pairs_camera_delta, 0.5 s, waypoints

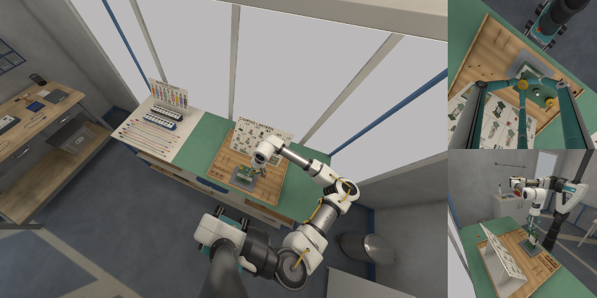R 193 154 976, 0 48 88, -95 -28 15, 19, tips 0 -15 199, 15 9 199, -13 8 199. Base. Camera 1136, 0 -48 -88

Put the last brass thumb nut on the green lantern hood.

position x=+0 y=+0 z=+1 rotation rx=+0.1 ry=+2.0 rz=+3.8 grip=+1 thumb thumb_x=+0 thumb_y=-1 thumb_z=+0 index index_x=+1 index_y=+0 index_z=+0 middle middle_x=-1 middle_y=+0 middle_z=+0 | base forward=+0 left=+0 turn_left=+0.0
